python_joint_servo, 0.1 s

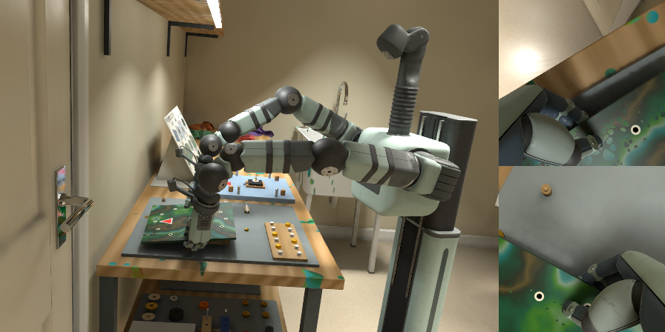R joints 122 1 11 69 0 -40 125, 656 -108 52, 46 65 -61, -25 -56 -79, 3, tips 14 31 102, 18 48 104, 3 45 104, -10 49 101. L joints 103 1 42 31 49 -53 60, 676 94 45, 19 -77 -60, 4 -61 79, 4, tips 13 -32 103, 17 -49 105, 4 -47 104, -10 -46 101. Torso joints 621. Base. Camera 802 1103 500, -25 -94 -24, -97 24 9
right.servo_j([2.134, 0.010, 0.190, 1.210, -0.005, -0.697, 2.180])
right.gripper.move(0.003)
right.move_thumb(0.014, 0.031, 0.102)
right.move_index(0.018, 0.048, 0.104)
right.move_middle(0.003, 0.045, 0.104)
right.move_ring(-0.010, 0.049, 0.101)
left.servo_j([1.790, 0.020, 0.726, 0.544, 0.864, -0.934, 1.044])
left.gripper.move(0.004)
left.move_thumb(0.013, -0.032, 0.103)
left.move_index(0.017, -0.049, 0.105)
left.move_middle(0.004, -0.047, 0.104)
left.move_ring(-0.010, -0.046, 0.101)
torso.move(0.621)
base.move(0.000, 0.000, 0.000)

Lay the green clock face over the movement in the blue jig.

right.servo_j([2.211, -0.021, 0.139, 1.309, -0.048, -0.591, 2.209])
right.gripper.move(0.000)
right.move_thumb(0.015, 0.051, 0.094)
right.move_index(0.016, 0.034, 0.099)
right.move_middle(0.003, 0.039, 0.101)
right.move_ring(-0.010, 0.048, 0.101)
left.servo_j([1.845, 0.146, 0.939, 0.746, 0.950, -0.677, 0.984])
left.gripper.move(0.000)
left.move_thumb(0.015, -0.054, 0.093)
left.move_index(0.017, -0.034, 0.098)
left.move_middle(0.004, -0.042, 0.102)
left.move_ring(-0.010, -0.044, 0.100)
torso.move(0.622)
